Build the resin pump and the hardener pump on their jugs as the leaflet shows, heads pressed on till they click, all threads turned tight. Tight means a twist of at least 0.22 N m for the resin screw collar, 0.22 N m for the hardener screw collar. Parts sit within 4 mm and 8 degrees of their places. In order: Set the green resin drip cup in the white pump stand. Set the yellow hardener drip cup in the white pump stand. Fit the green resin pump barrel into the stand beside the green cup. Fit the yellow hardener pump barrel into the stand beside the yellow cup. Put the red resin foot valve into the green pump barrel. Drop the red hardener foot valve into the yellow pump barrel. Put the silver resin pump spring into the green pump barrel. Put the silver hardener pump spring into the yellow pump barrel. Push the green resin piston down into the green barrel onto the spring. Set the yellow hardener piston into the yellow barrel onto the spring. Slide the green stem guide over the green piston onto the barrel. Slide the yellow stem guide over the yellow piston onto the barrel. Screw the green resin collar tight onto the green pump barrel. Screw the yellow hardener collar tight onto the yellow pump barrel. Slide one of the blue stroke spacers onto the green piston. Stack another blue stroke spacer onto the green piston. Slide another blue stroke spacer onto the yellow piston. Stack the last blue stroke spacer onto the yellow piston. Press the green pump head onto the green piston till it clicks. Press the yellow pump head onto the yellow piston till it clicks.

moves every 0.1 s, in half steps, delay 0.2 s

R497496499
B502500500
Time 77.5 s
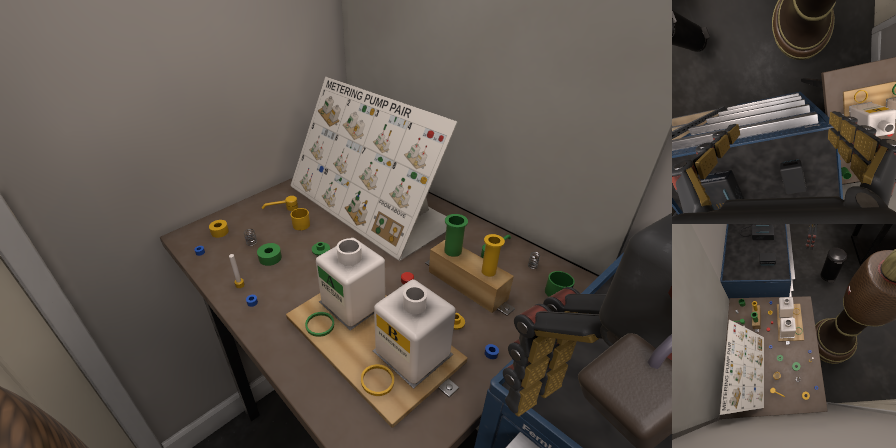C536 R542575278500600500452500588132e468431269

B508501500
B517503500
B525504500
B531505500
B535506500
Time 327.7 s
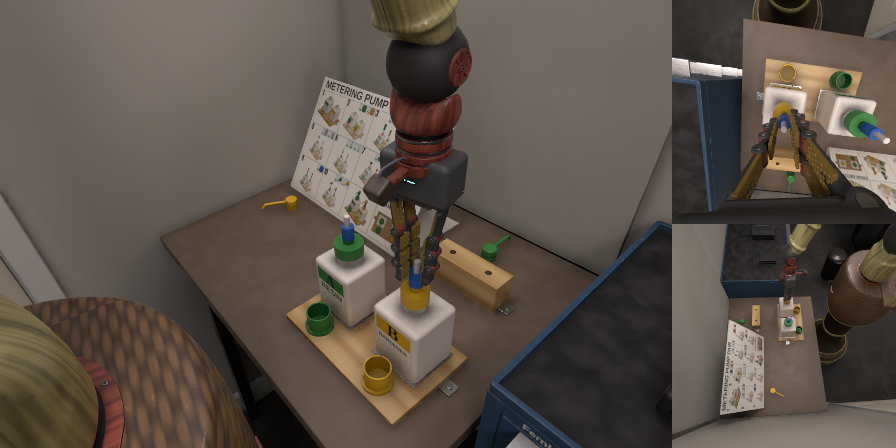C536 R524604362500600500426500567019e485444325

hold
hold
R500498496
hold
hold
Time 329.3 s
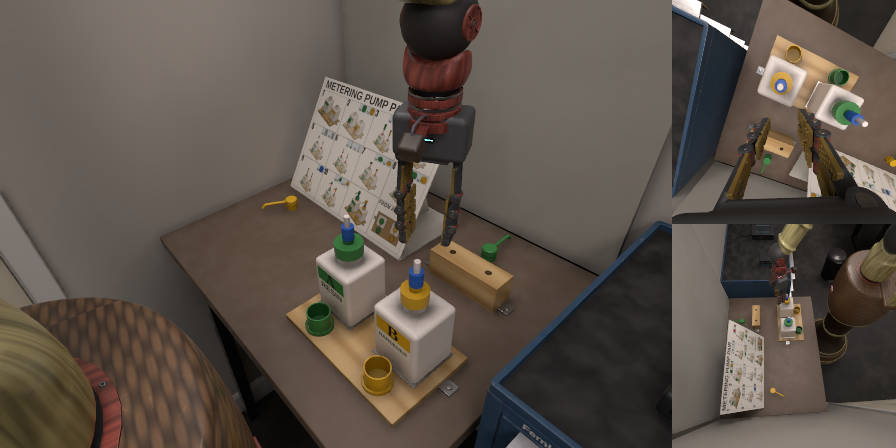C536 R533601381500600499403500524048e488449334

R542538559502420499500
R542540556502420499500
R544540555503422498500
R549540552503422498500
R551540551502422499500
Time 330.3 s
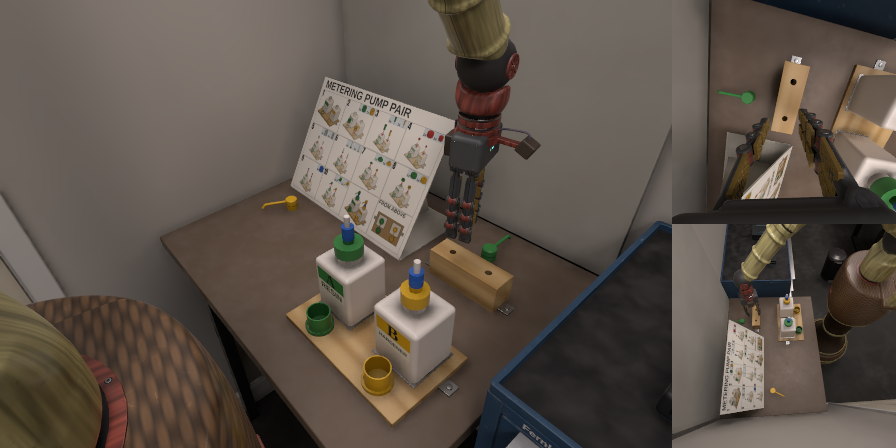C536 R556622409500600499451499413048e505481353

R567550543502434499500
R549546528502454499500
R528536515503476498500
R511516503503492498500
hold
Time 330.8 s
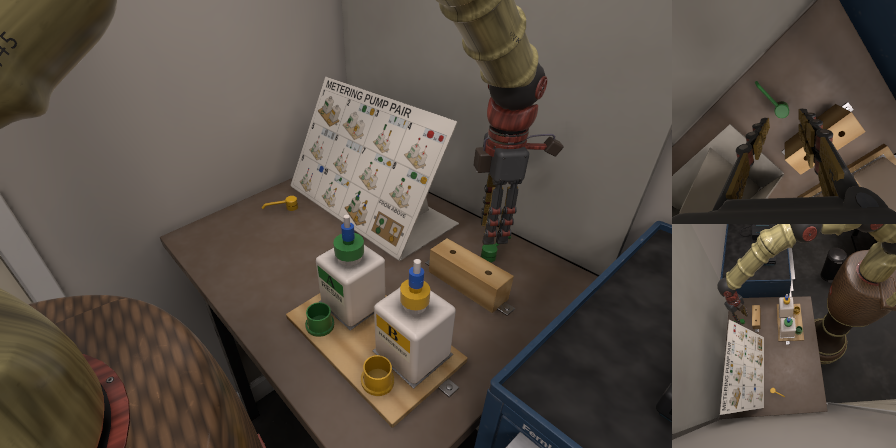C536 R572634419499600499504499400048e512503358

R500494496
hold
hold
hold
R495514496
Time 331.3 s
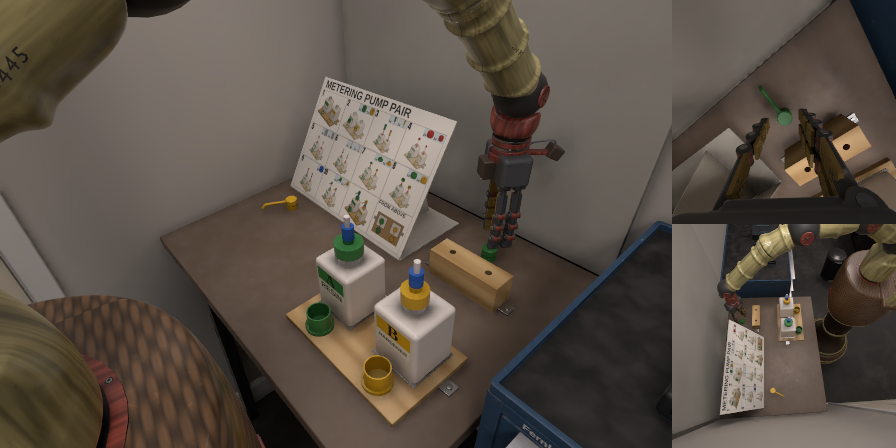C536 R572636420500600500505500400048e513504358

R490532495
R490542495
R496536498500500500469
R498532497
R500528496
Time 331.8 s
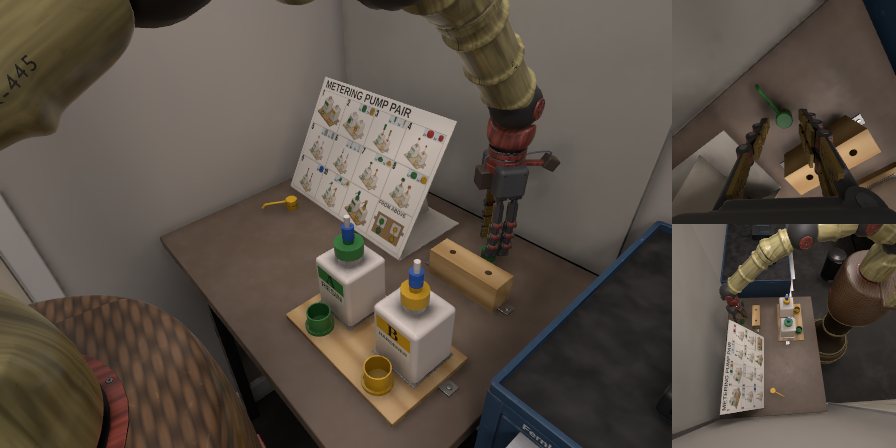C536 R572643420500600500505500400048e513509359

R500514496
hold
R498496497
hold
hold
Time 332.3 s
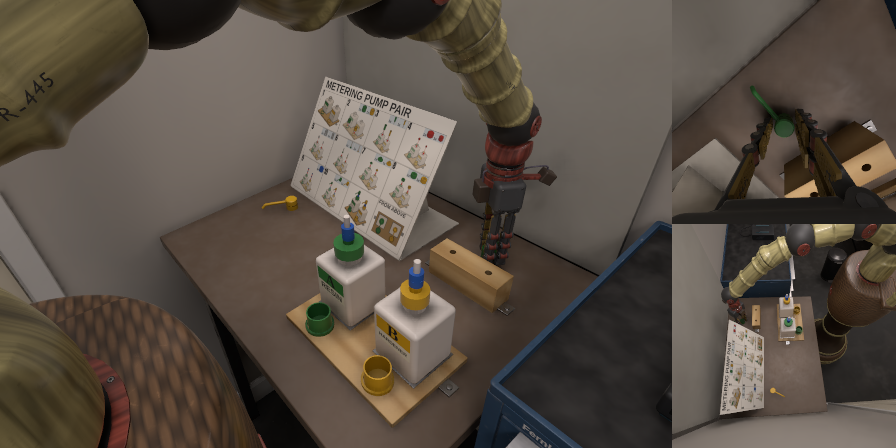C536 R572648419500600500505500400029e513513359

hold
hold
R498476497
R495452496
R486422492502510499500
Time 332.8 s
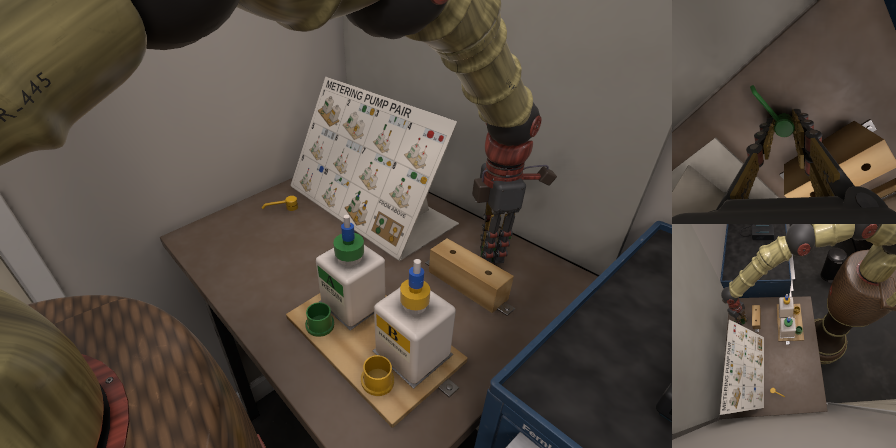C536 R571648419500600500505500400028e513512359

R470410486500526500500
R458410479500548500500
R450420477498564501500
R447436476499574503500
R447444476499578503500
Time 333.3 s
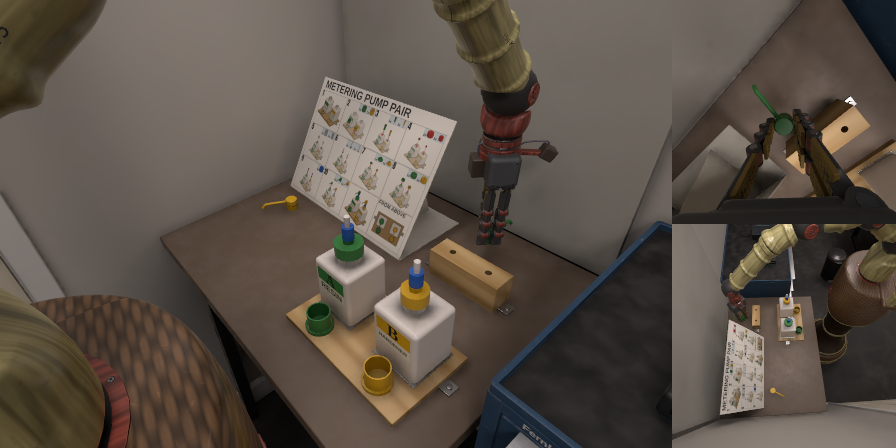C536 R566630417501600501482501402029e508490356

R447450476499578503500
R447452476498578501500
R446456475498578501500
R446460475498578501500
R446462475499576503500
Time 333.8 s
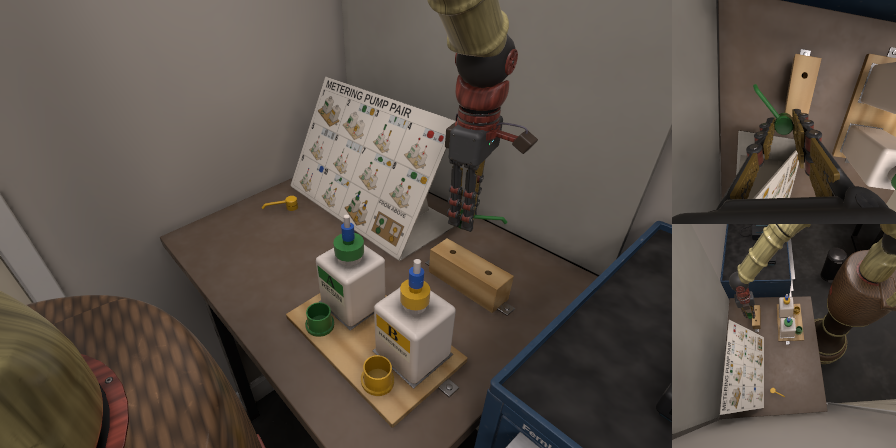C536 R552617411501600501425501434028e500474352

R446464475499576503500
R449464475501576502500
R446466475498578501500
R446466475498578501500
R447466476498578501500
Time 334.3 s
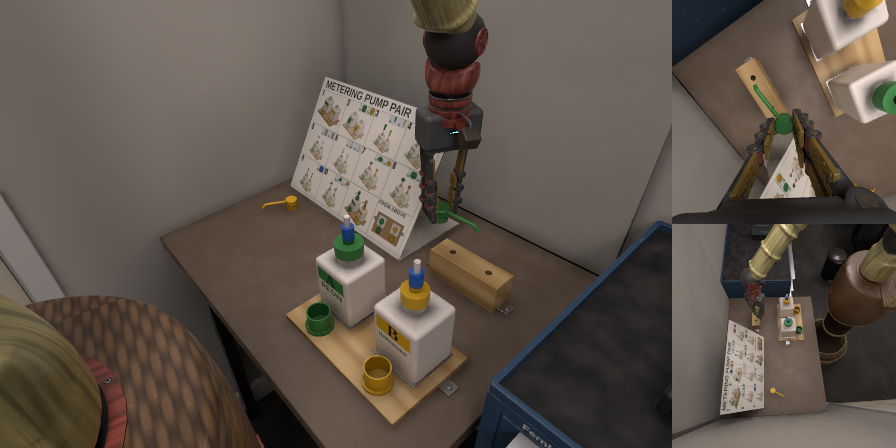C536 R539609406501600501400501494028e492462348

R446466475501576502500
R445464473501576502500
R445462473500576500500
R444464474498578501500
R441464473498578501500
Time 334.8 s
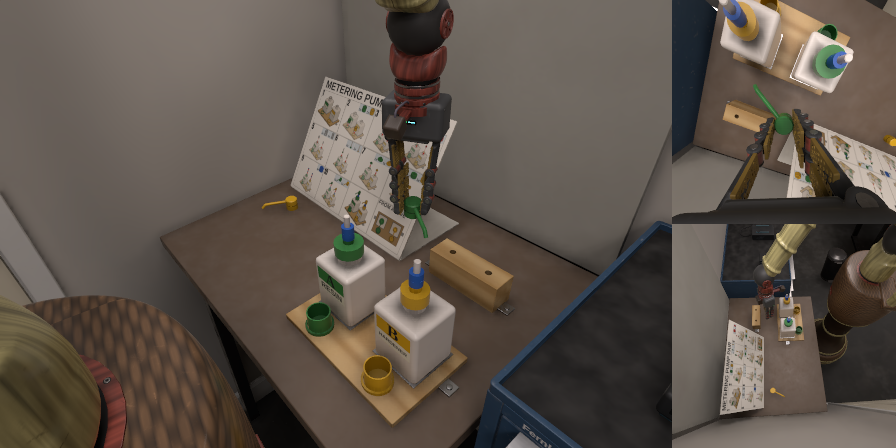C536 R526601400501600501418500557028e483451342

R439462470499578503500
R436458469501576502500
R434458471501572502500
R444464474498558501500
R458474479498542501500
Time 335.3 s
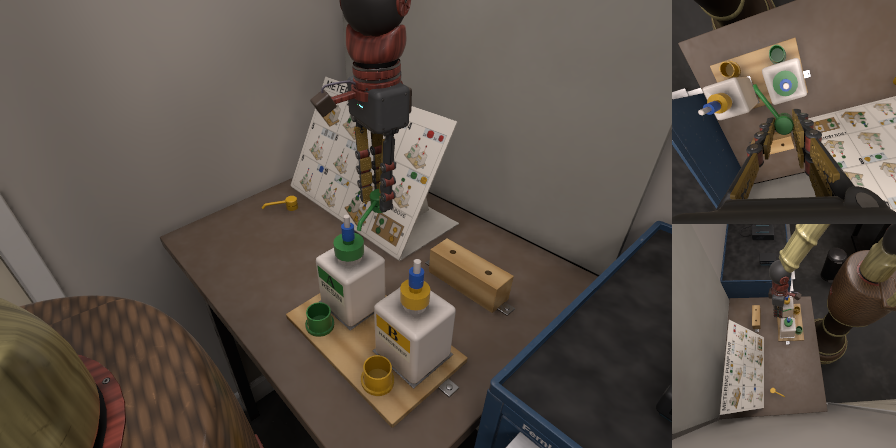C536 R511592394501600501471500596028e472441335

R479486489498522501500
hold
hold
hold
hold
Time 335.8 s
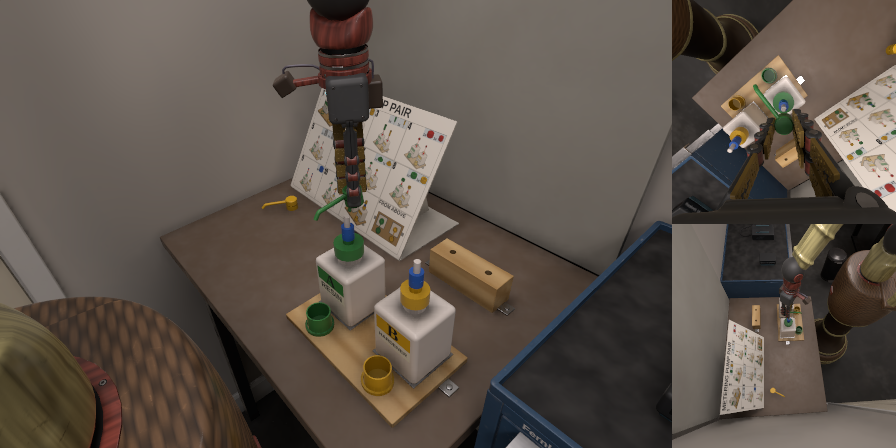C536 R504588391500600500496500600028e469438333

hold
R497496495
R497496495
hold
hold
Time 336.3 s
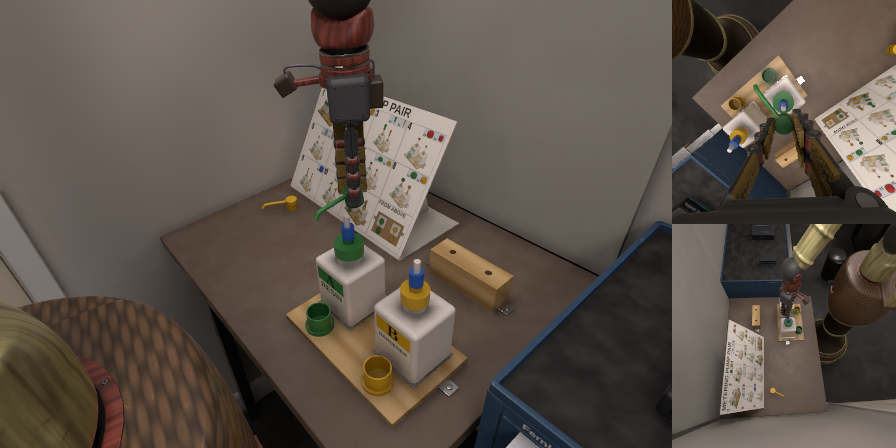C536 R503588391500600500496500600028e468438332

hold
R493502497501494502500
R488506496501488502500
R485510495500490500500
R486510497
R491510496
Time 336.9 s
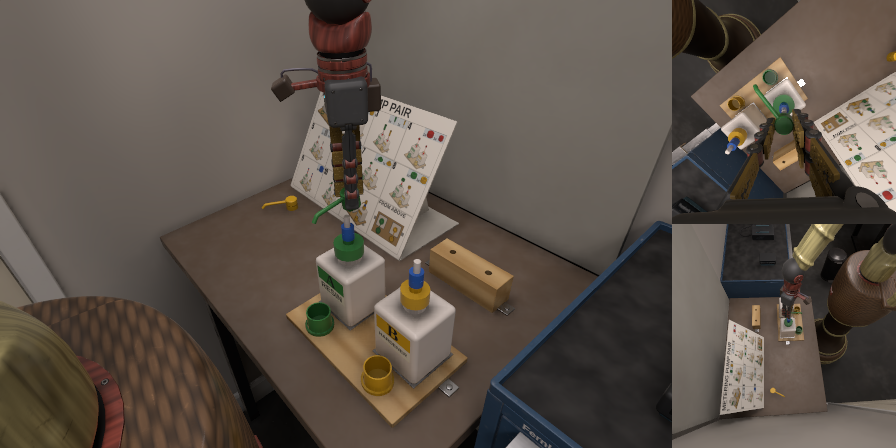C536 R502589391500600500490500600028e468438333

R493510497
R497512495
R498514497
R500512496
R499508498
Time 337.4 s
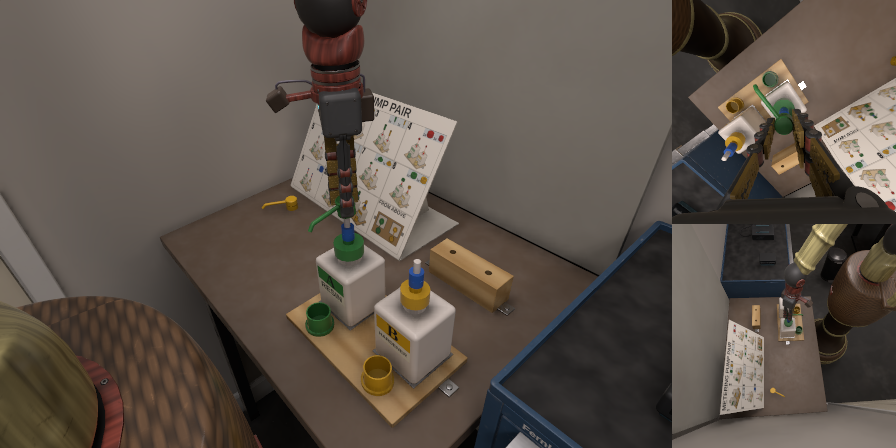C536 R500593391500600500490500600028e468440335

R498506497
R498506497
R500506496
hold
hold
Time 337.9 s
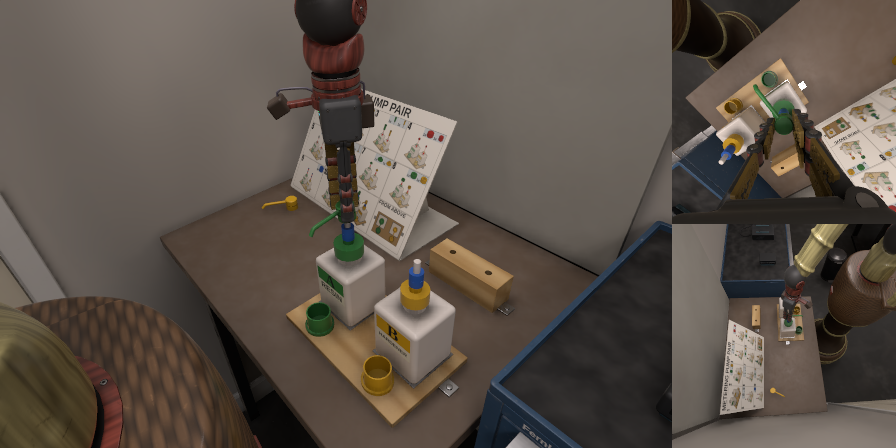C536 R500595391500600500490500600028e469441336

R498510497
R498514497
R498518494
R498518494
R498524494
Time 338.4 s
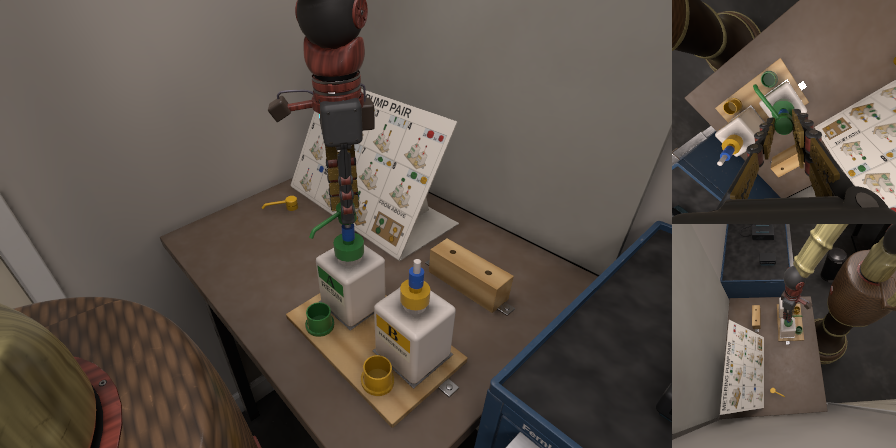C536 R500596391500600500490500600028e469442336

R498528494
hold
hold
R496532493
R495536492
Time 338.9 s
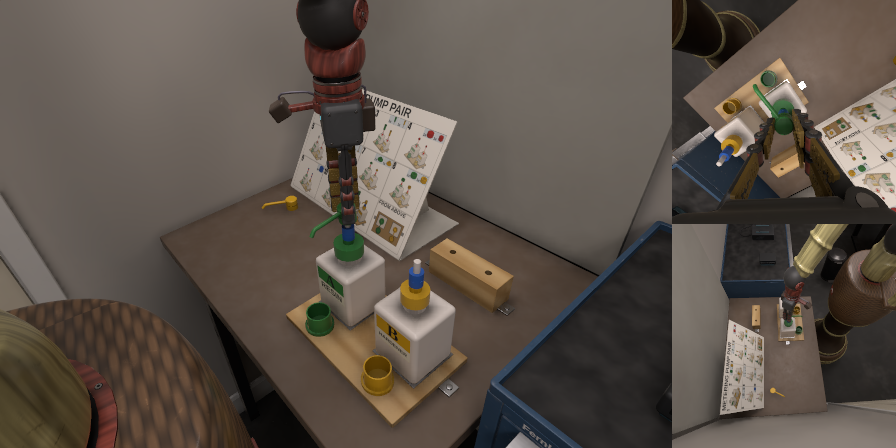C536 R501596391500600500490500600028e470443337

hold
hold
R494520490
R495512492
R496504490
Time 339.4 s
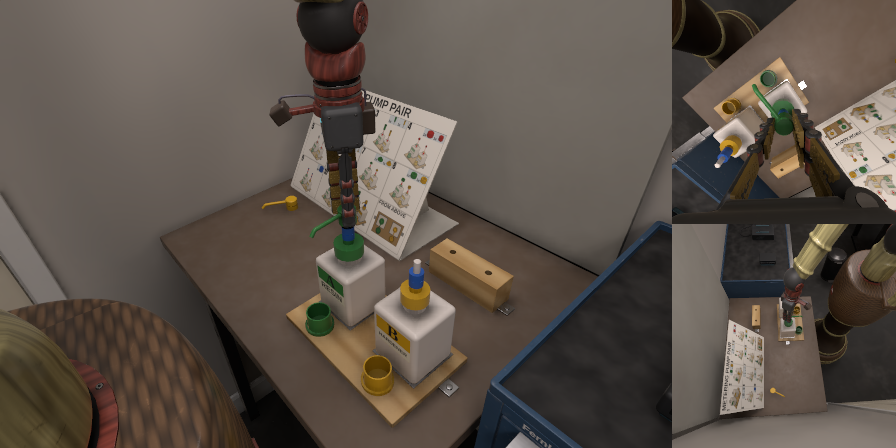C536 R501597391500600500490500600027e470443338

R496498490
R497490492
R497484492
R497484495
hold
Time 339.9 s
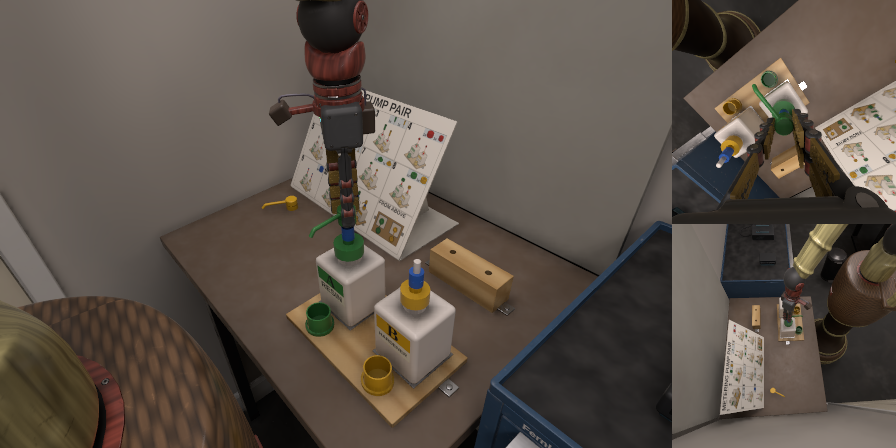C536 R500596391500600500490500600027e469442336

hold
R501492497
hold
R501498497
R499504498
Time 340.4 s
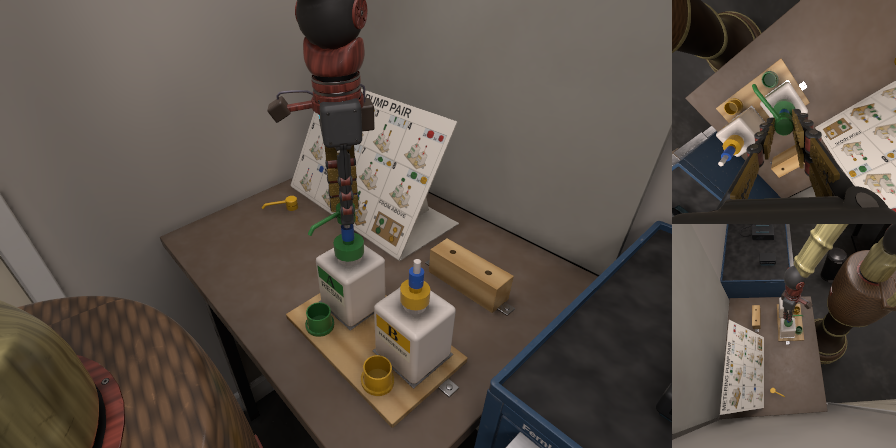C536 R500596391500600500490500600027e469441336

R498508497502498499514
R498506497
R501500497500500500500
hold
R501498497
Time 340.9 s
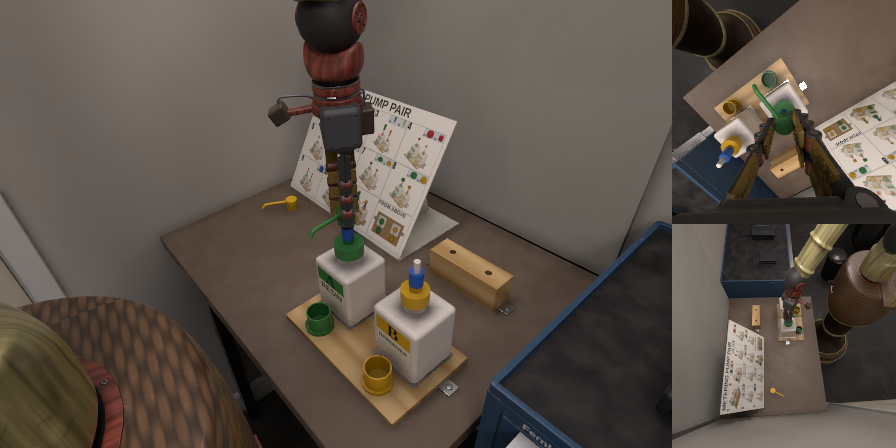C536 R500597391500600500490500599033e469442337

hold
hold
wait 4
R500498500
hold
hold
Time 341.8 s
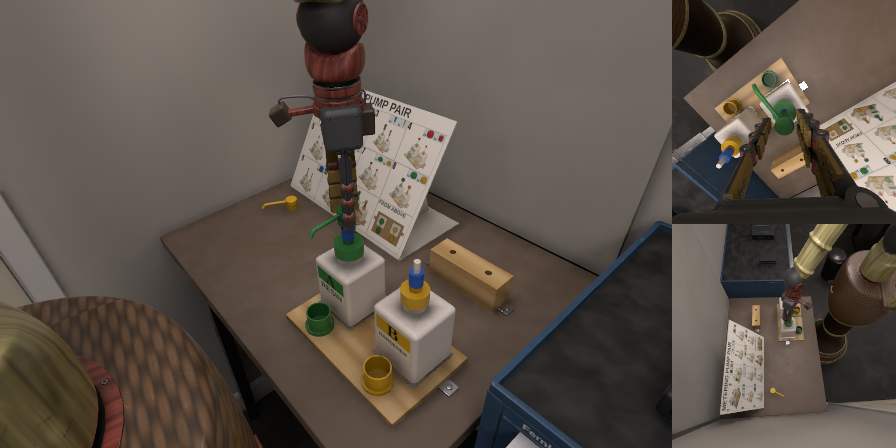C536 R500597391500600500490500599042e470443337

hold
R500478496
R499458498500500500506
R495438510
R485440526500500500500
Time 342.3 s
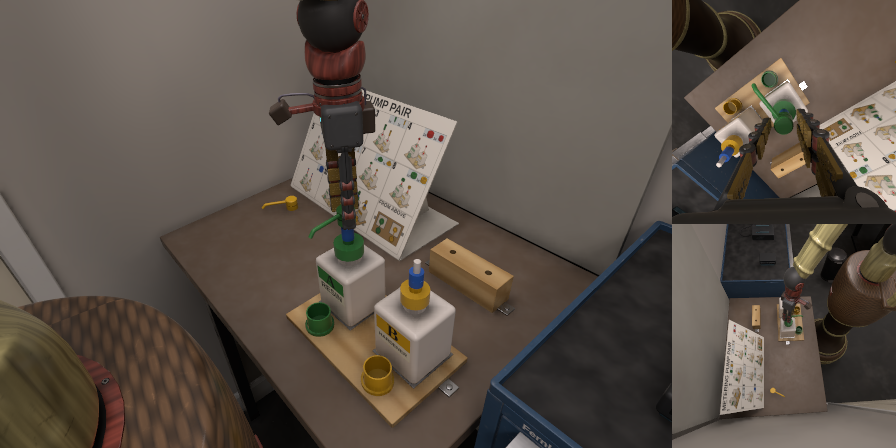C536 R501594391500600500490500599042e469441335

R472466558
R463500584500502500500
R459530597
R462542597500502500500
R462550590501502502500
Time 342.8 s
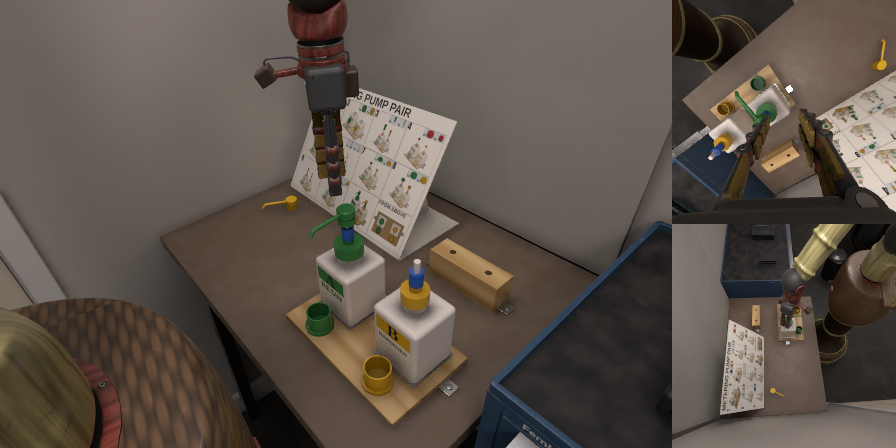C536 R494589407501600500491501600048e465442342

R463552587503504501500
R462552586
R461552588503504501500
R461552588
R462554590503504501500
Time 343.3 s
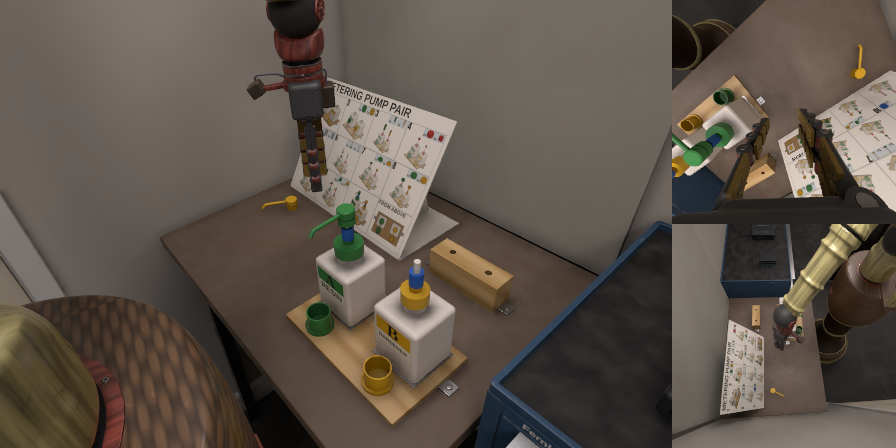C536 R485603430500600499493501600048e462458360

R460552591
R462552590
R462552590504502500500
R463554587504504500500
R461552588
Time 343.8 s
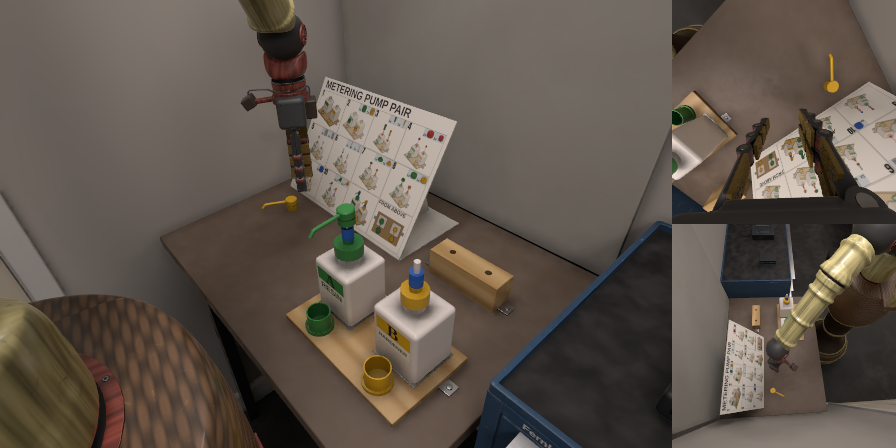C536 R475617454500600499495501600048e458477376

R462552590503504501500
R463554584
R469554574
R478546552
R488534526
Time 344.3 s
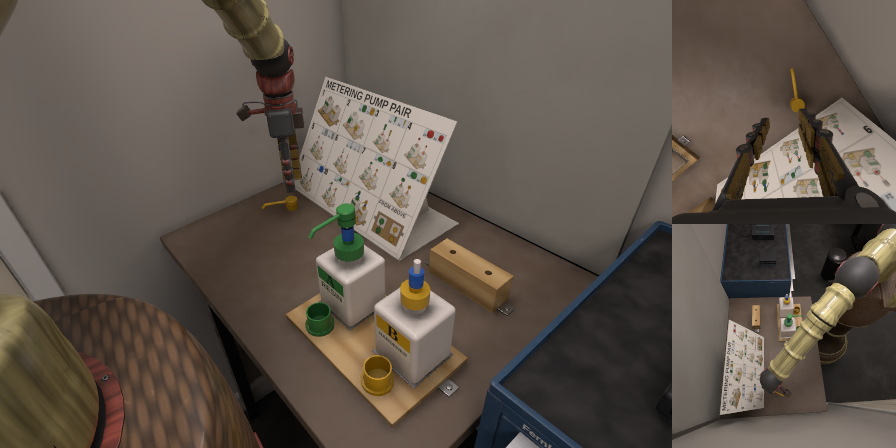C536 R466631475500600499498501600048e453503387

R497518507
hold
hold
hold
hold
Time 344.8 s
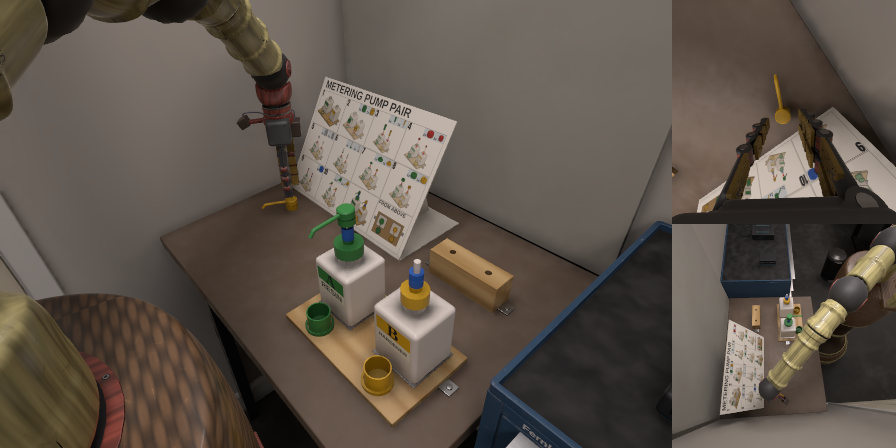C536 R465636479500600500498500600048e452511389

R500514496
R498530494
R499542491
R498536494500500500470
R500532496
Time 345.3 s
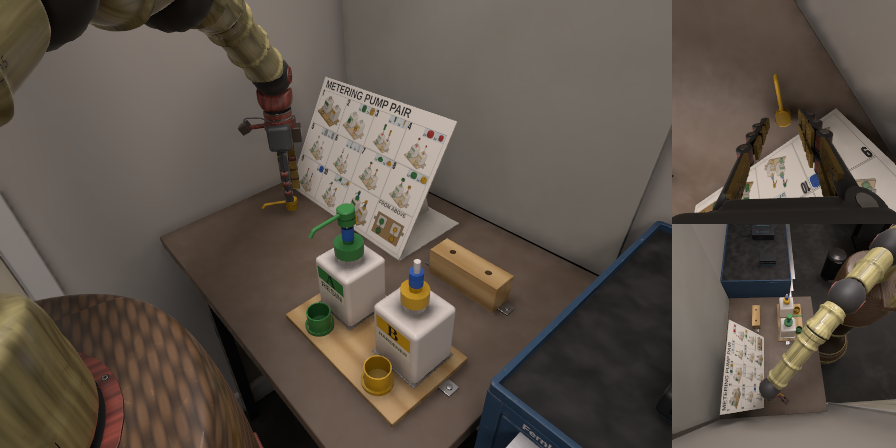C536 R465642479500600500498500600048e453515390

R498528494
R500516496
hold
hold
hold
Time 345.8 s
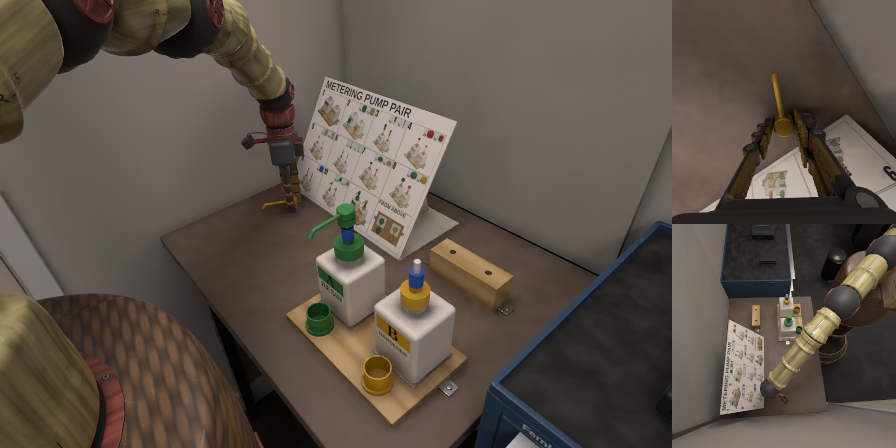C536 R465648479500600500498500600029e453521390

hold
hold
hold
hold
hold
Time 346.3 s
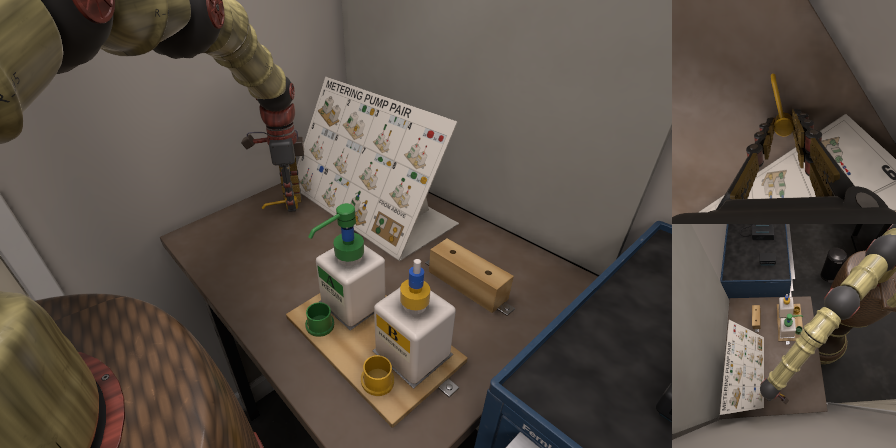C536 R465648479500600500498500600028e453521390

R498492494
hold
hold
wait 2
R501474494
R506450491
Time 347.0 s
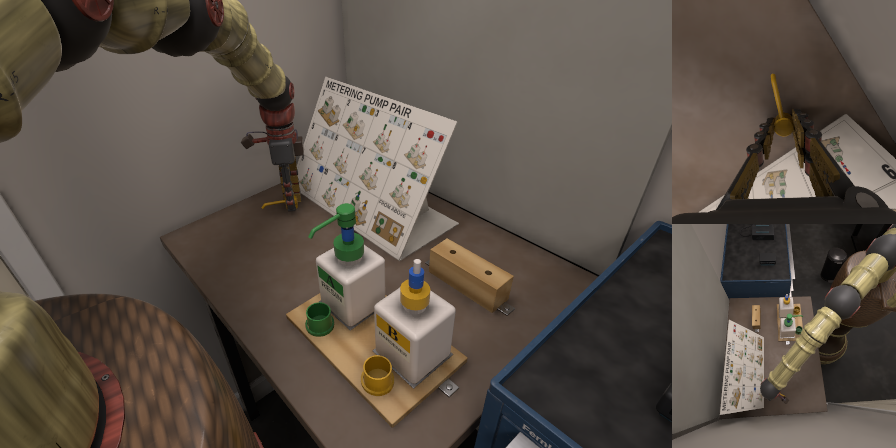C536 R465648479500600500498500600028e453521390

R525422484502498499500
R549416469500496500500
R573420459500494500500
R586434448498492501500
R591448442497490499500
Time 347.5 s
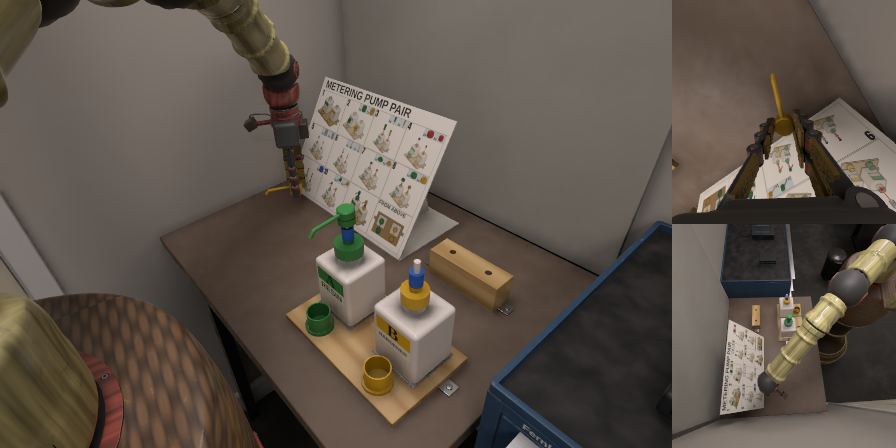C536 R473632474500600501496499600028e457503386

R591454438497490499500
R588458433499488498500
R585458428499488498500
R583458422499488498500
R579458419500488500500
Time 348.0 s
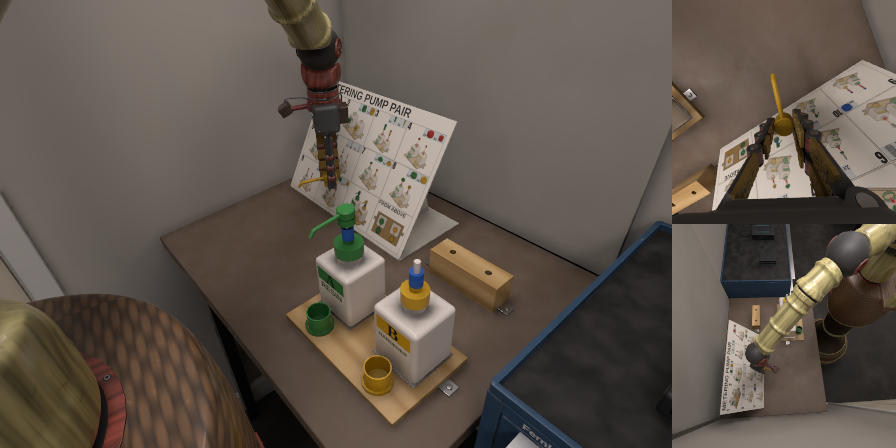C536 R496621459500600501486499599028e469487378

R573460414498488501500
R570460411497488499500
R564460406497488499500
R558458404499486498500
R549458398499486498500
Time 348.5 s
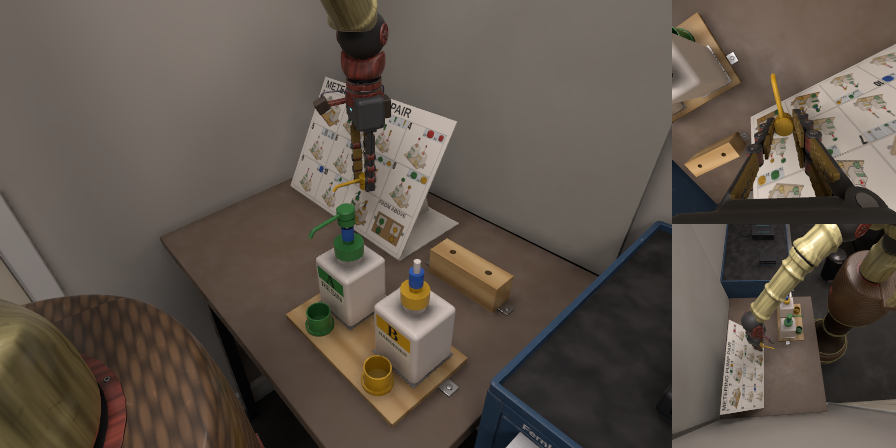C536 R515612438500600501476499597028e479472365

R545458396499488498500
R539460393498488501500
R533460392498488501500
R527460389497488499500
R521460387497488499500
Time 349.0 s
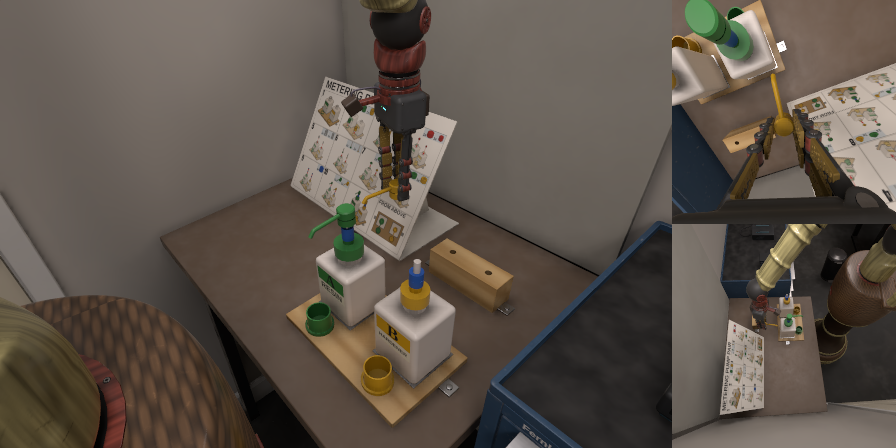C536 R526603412500600501465499594028e484458350

R514462387497488499500
R509462386498488501500
R501464386498488501500
R499464385498490501500
R495466390497492499500
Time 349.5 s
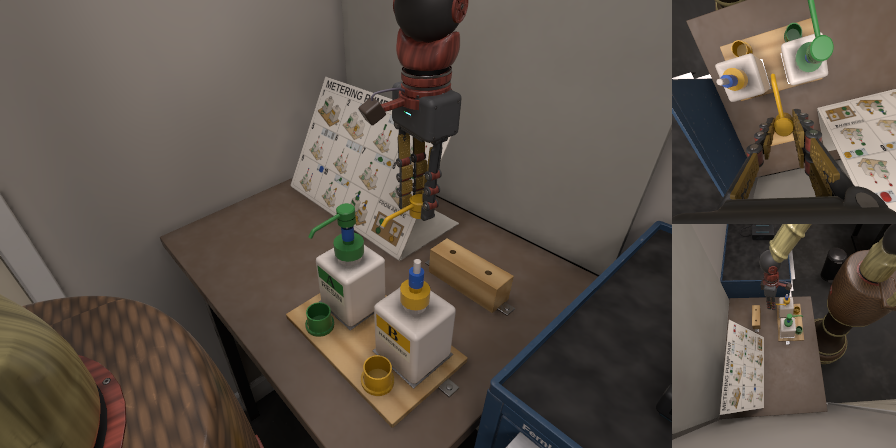C536 R529594384500600501455499589028e483444332

R491468399497492499500
R490476421497494499500
R492482446498496501500
R496492474
R499496491
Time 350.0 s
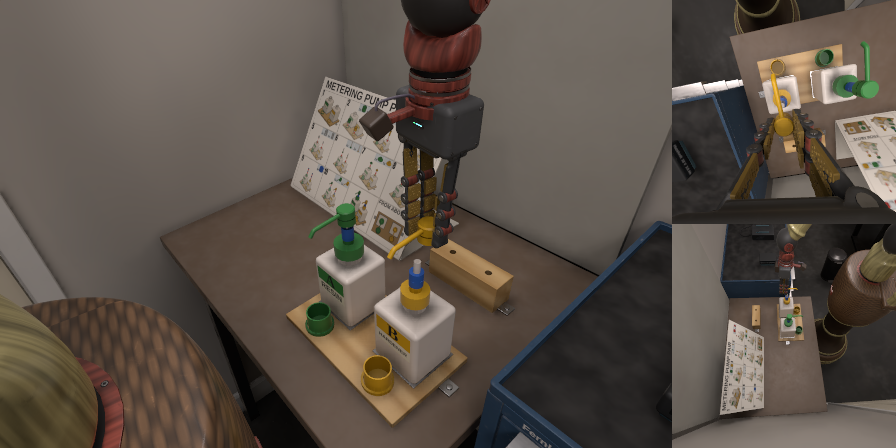C536 R528588362500600501450500587028e479436318

hold
hold
hold
R492502495502502499500
R485510495502504499500
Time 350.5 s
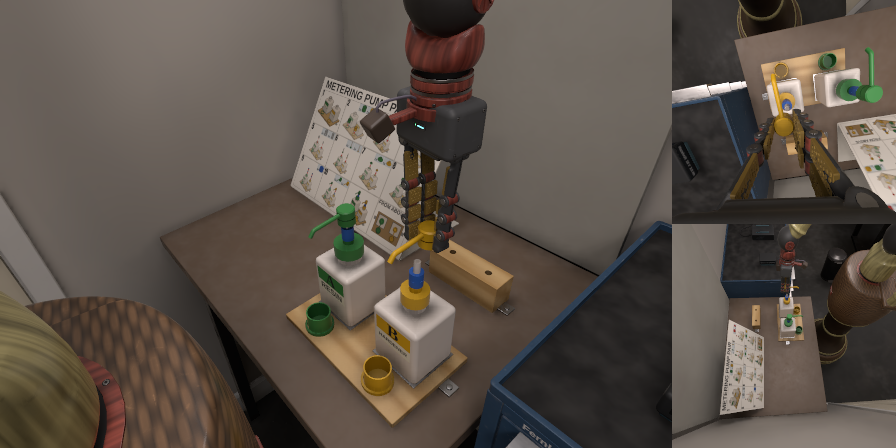C536 R528588362500600500450500587028e479436318

R483514496500504500500
R487514499
R492516498
R493516497
R496514498
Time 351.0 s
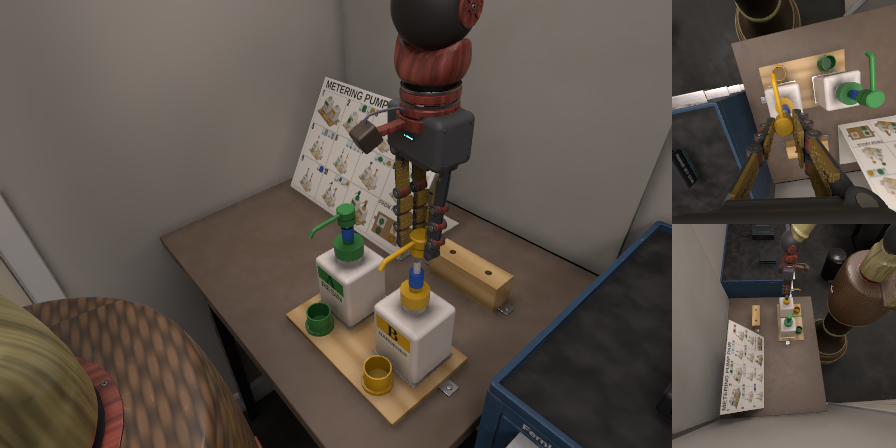C536 R525592361500600500452500588028e479437319

R498512497
R498512497
R498510497
R499506498
R499504498
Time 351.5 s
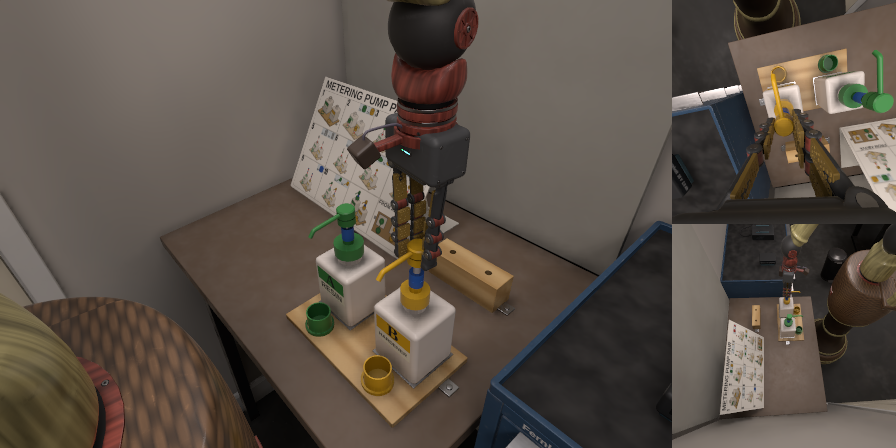C536 R524596361500600500452500588028e481439321

R498504497
hold
hold
R500508496
R500514496
R498518497
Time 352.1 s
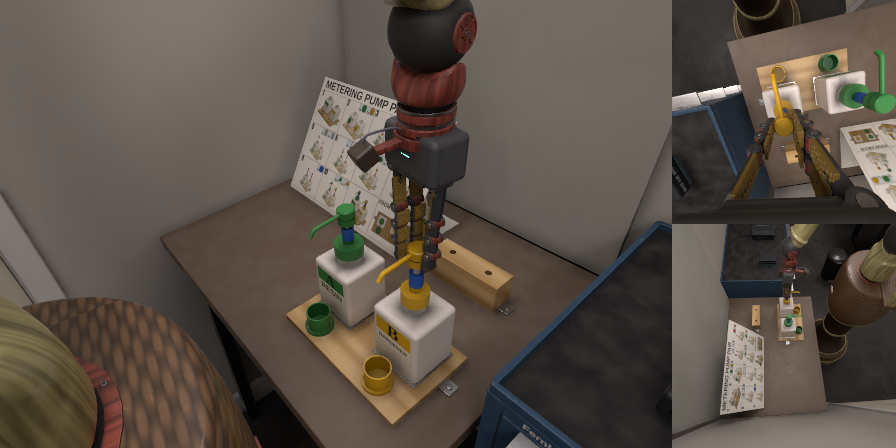C536 R524596362500600500452500588028e481440321

R498518497
R497522495
R497524495
R497524495
hold
